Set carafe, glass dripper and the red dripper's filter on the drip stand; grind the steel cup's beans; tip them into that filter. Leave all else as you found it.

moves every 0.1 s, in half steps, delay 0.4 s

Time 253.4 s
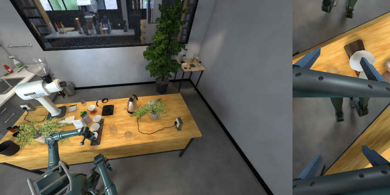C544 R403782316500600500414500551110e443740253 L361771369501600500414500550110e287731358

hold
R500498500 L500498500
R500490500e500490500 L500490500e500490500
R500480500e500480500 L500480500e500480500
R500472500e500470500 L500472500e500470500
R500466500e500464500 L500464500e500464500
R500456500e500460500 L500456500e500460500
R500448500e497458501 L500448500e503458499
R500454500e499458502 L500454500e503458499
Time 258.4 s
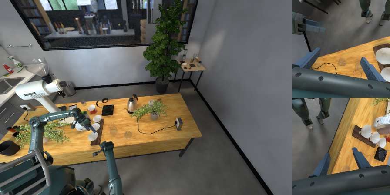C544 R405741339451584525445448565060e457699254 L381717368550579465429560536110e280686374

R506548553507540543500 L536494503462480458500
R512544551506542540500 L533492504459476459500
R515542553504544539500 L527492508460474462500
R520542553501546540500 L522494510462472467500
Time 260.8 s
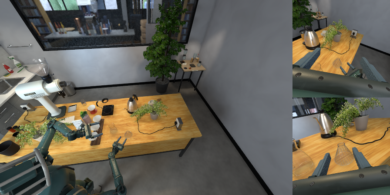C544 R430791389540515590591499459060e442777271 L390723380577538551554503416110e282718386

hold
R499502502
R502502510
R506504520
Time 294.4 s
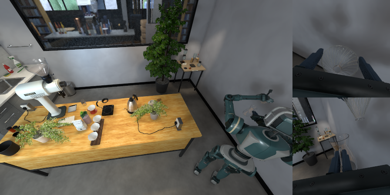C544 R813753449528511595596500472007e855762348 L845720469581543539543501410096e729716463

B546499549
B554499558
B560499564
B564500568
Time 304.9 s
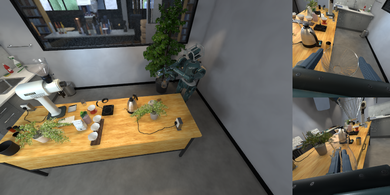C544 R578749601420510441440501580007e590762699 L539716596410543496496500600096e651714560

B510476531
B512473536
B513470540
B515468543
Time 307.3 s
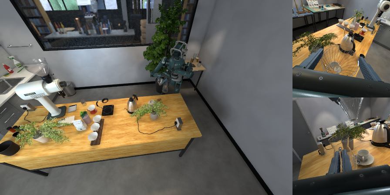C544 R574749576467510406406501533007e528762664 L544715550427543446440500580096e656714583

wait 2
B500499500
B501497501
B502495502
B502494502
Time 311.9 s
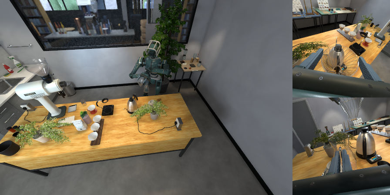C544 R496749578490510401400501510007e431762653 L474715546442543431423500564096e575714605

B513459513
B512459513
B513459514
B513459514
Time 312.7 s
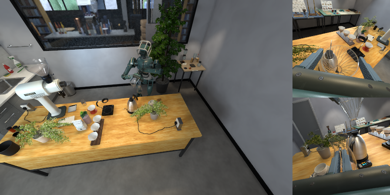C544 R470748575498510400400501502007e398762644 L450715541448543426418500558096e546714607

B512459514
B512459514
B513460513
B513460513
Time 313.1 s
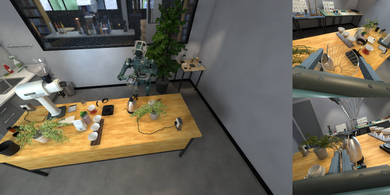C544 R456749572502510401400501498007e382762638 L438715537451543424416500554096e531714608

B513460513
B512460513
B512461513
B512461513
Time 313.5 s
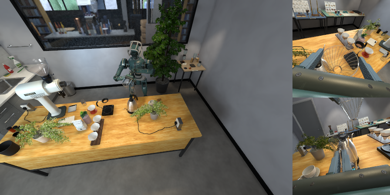C544 R445748569506510401400501494007e371762634 L428715534454543422414500551096e520714608

B512461513
B512462513
B512463512
B512463512
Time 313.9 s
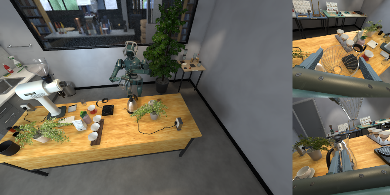C544 R431748565510510401401501490007e352762625 L415715529457543420412500547096e502714607

B511463512
B511464512
B511465511
B511466511
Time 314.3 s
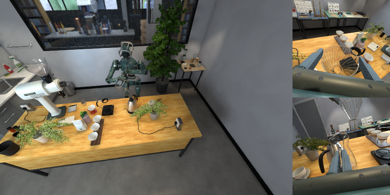C544 R419749561514510402401501486007e338762618 L405715525460543419410500544096e489714606

B510466511
B510467511
B510468511
B510469511
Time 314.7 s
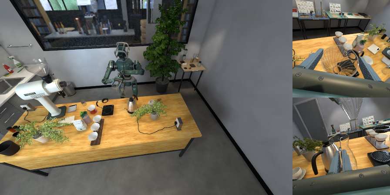C544 R408749557518510402402501482007e325762611 L395715520463543417409500541096e476714604

B509469510
B509470509
B509471509
B509472509
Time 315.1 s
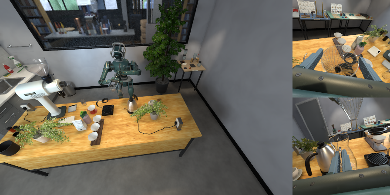C544 R398749553521510403402501479007e313762605 L387715516466543416407500538096e465714603

B508473509
B508475509
B508476508
B507476508
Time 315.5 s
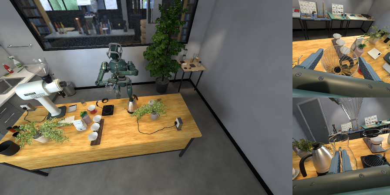C544 R389749550524510403403501476007e303762598 L379715512469543415406500535096e455714601

B507477508
B507478507
B506479506
B506481506
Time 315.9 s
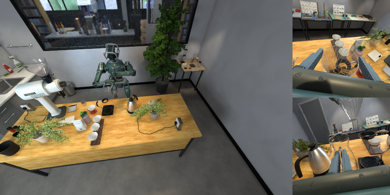C544 R382749546526510404403501474007e294762593 L373715508471543415405500532096e446714599

B506482506
B505483506
B505484506
B504485505
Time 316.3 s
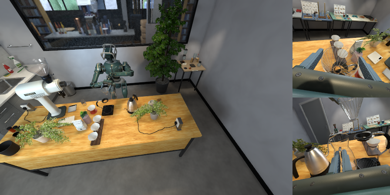C544 R377749543528510404404501472007e289762589 L367716505472543414405500531096e440714597

B504487504
B504488504
B504489504
B503490503
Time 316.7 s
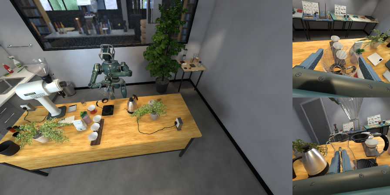C544 R371749540530510405405501470007e282762584 L363715502474543413404500529096e433714596

B502491502
B502493502
B502494502
B501495502
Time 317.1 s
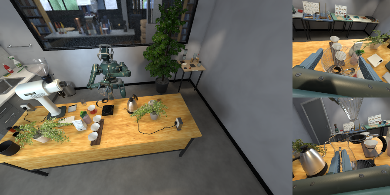C544 R369749539531510405405501469007e279762581 L361715500475543413404500528096e430714595

hold
B501498501
hold
hold
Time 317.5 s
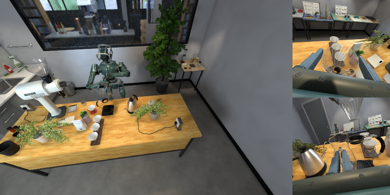C544 R366749538531510406405501469007e277762580 L359715499475543413404500527096e428714594

hold
hold
R490504502500498500500 L507502508
R477510503500494500500 L520508514500498500500
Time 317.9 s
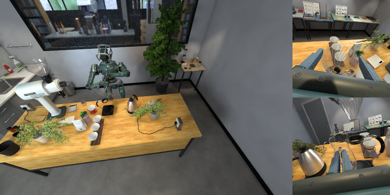C544 R366749537532510406405501468007e276762579 L358716499476543413404500527096e427714594

R459516503498488499500 L537516526
R444522507498484499500 L549522538500498500500
R428530509500482500500 L563526546500496500500
R421534510499478502500 L572530550500494500500
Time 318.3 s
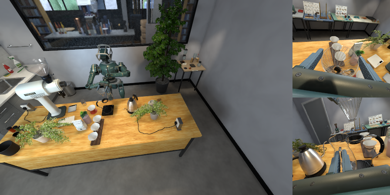C544 R365749538533510406406501467007e275762579 L360716500476543413404500527096e428714594

R416536510499478502500 L573530553500494500500
R418536511500478500500 L571530552502494501500
R425532510500482500500 L566528548
R435526508499486502500 L559524540500496500500
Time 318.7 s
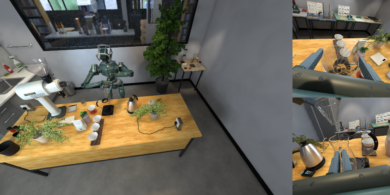C544 R351755539544510411410501455007e256762585 L371721508478542412403500524096e439717600

R454520505499490502500 L542518528
R471514502498494499500 L525510518
R485506500 L511504509
R496502500500500500500
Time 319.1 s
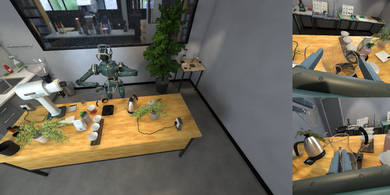C544 R333763541558510419419500441007e227755603 L388728520482542411402500520096e456723613

hold
hold
R506502492
R515508482 L500500500
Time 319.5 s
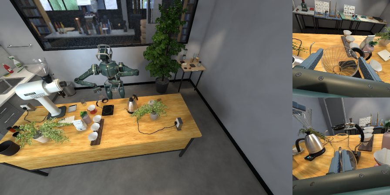C544 R329765542561509421421500439007e223754607 L391729522482542411402500520096e459724617

R527516466
R537522453
R544528443
R547530440501498498500
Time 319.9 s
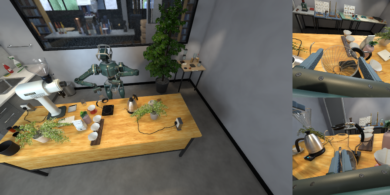C544 R330766540560510421421500439007e225755606 L391729522482542411402500520096e459724617

R544524441
R543516445
R539510448
R538508451
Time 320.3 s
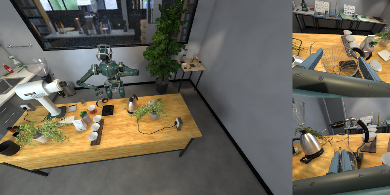C544 R338771530561510421421500439007e232759600 L391729522482542411402500520096e459724617

R534506454
R533504458
R527504466
R521506474
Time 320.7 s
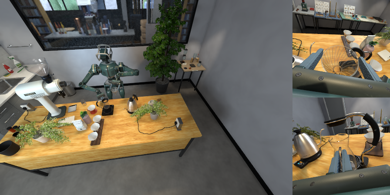C544 R349775516561510422421501439007e246763591 L391729522482542411402500520096e459724617

R512504483
R506502492
hold
hold
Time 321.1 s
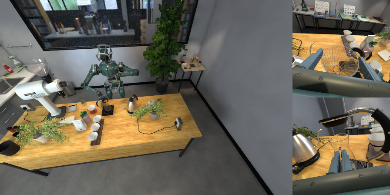C544 R355776508561510422421501438007e254764587 L391729522482542411402500520096e459724617

hold
R500502500
R500506500
R500508500
R500508500
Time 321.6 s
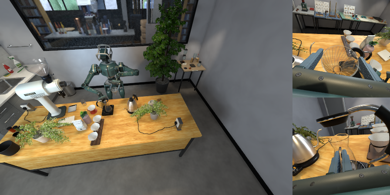C544 R356776507561510422421501439007e255764586 L391729522482542411402500520096e459724617

R500500500
hold
hold
hold
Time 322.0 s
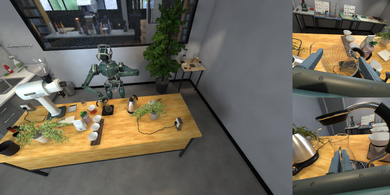C544 R356777507561509422421501439007e256765587 L391729522482542411402500520096e459724617

hold
hold
R500500500500500500523
hold
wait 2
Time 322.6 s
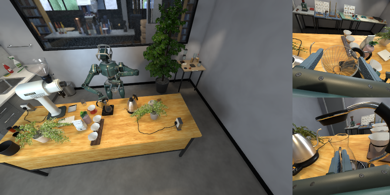C544 R356777507561509421421501439007e256765587 L391729522482542411402500520096e459724617

hold
R495500506 L495498498
R488498517 L485496493
R475496530 L469492486
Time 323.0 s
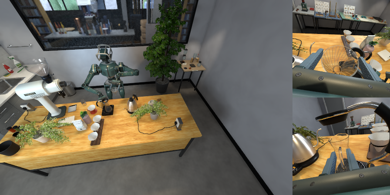C544 R356777507561509421421501439030e256765587 L391729522482542411402500520096e459724617

R465494548 L451490478500502500500
R453494560 L435488468500504500500
R449492564503502499500 L424486463500504500500
R452494557511506496500 L424488465500504500500
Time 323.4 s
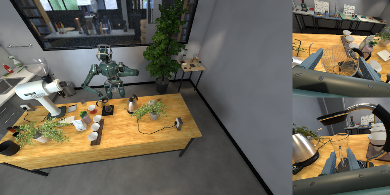C544 R353777511561509421421501439030e252765588 L388728521482542411402500520096e456723614

R458496544521510492500 L431494468498504499500
R465500528533516486500 L450500475498504499500
R470500513540524481500 L468502483500504500500
R470502504545530479500 L482502492
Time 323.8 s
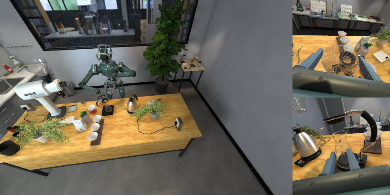C544 R343775522560511421420503440030e242764594 L374726514480543412403500522096e448721605

R469502501546532477500
R467500500544534476500
R466502498541536477500
R465502495541538477500
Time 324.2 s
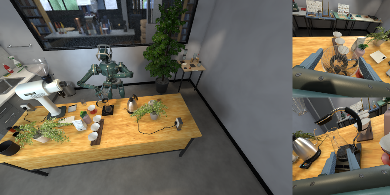C544 R335776528549528417414530459030e236760596 L364726509477543412403500525096e438720598

R463500494539538476500
R461500493538540475500 L500500500
R461500493537542477500
R462500492534544478500
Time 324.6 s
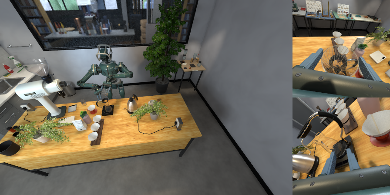C544 R327776528534548419415553496030e237758595 L364726509477543412403500525096e438720598

R462500492534544478500
R461500489532546477500
R461500489531546479500
R463500490531548479500
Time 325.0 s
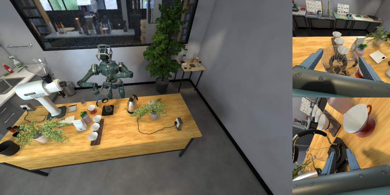C544 R319776526519565426431562537030e239758593 L364726509477543412403500525096e438720598

R463498490529548480500
R466498489526548481500
R469500490525544485500
R476500491520536489500
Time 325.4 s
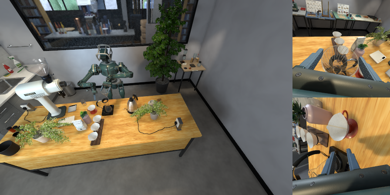C544 R311776524508580440461558571030e242757590 L364726509477543412403500525096e438720598

R484498493512524492500
R491498496506514496500
R496500500
R500500500500500500500
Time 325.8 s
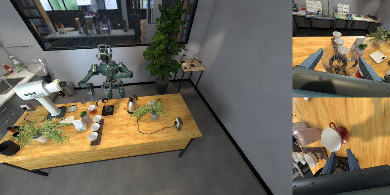C544 R304776522501588453490547588030e245757588 L364726509477543412403500525096e438720598

hold
hold
L498502495
L497506488
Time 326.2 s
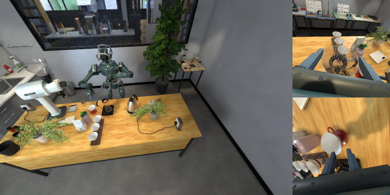C544 R303776521499590457499543590030e247756586 L364726509477543412403500525096e438720598

L491514476
L486520463
L484528458
L484534458
L488542468
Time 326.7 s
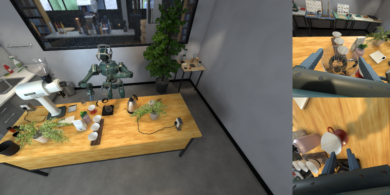C544 R303776521500590457499543590030e247756586 L364727508477543412403500525096e437721598

L491548481
L496548489
L498544495
L498536499
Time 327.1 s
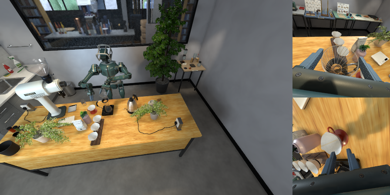C544 R303776521500590457499543590030e247756586 L360734499477543413403500525096e430725593

L500526500
L502516501
L500508500
L500504500
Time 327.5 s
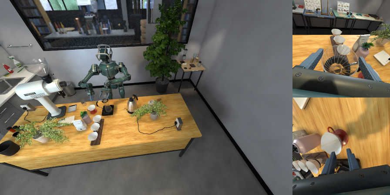C544 R303776521500590457499543590030e247756586 L359744496478543412403501525096e429730593

hold
L498502499
hold
hold
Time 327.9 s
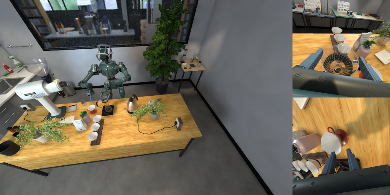C544 R303776521500590457499543590030e247756586 L359747496478543412403501525096e429731593

R499506497
R499514493
R498530486
R498544479
R497552477499500497500
R498552475
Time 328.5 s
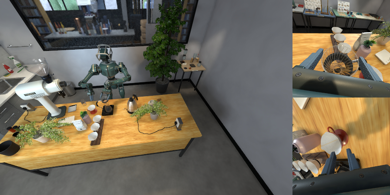C544 R303777521500590457499543590030e247757587 L359747496478543412403501525096e429731593

R499544478
R499536484500500500496
R499524488
R499516493500500500496
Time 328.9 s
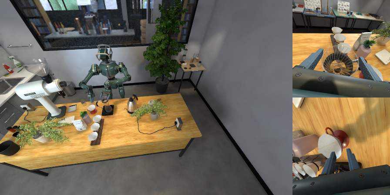C544 R303785517500590457500543590030e248759588 L359748496478543412403501525096e429731593

R500508496
R501504498500500500496
hold
R500500500500500500496
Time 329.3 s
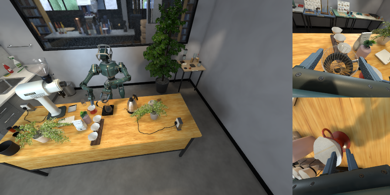C544 R302793513500590457500543590026e249762588 L359748496478543412403501525096e429731593

hold
R500500500500500500496
hold
R500500500500500500497
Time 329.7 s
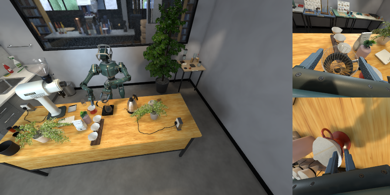C544 R303794512501590457500543590018e249762588 L359748496478543412403501525096e429731593

hold
R499500502500500500497
hold
hold
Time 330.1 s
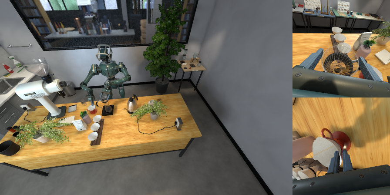C544 R303794513500590457500543590006e249762588 L359748496478543412403501525096e429731593

R500502500 L500500500500500500514
hold
R500502500500500500506
hold
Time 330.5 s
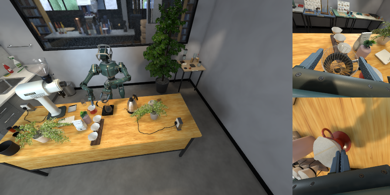C544 R303794513500590456500544590002e249762588 L359748496478543412403501525096e429731593

hold
R500494500 L501496503
R500482500 L503488508
R500460500 L506476520
